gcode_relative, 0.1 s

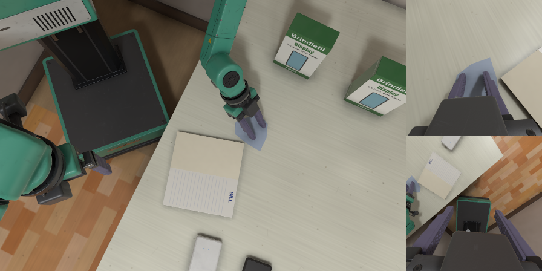R 449 23 386, 0 0 -100, 0 -100 0, 80. L 412 404 15, 50 27 -82, 47 -88 0, 32. Camera 569 186 958, -20 8 -98, 35 94 1

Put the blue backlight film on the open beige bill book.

T2 G91 G1 X-10.2 Y-11.8 Z0.0 A0.2 B-0.3 C0.1 S32.1
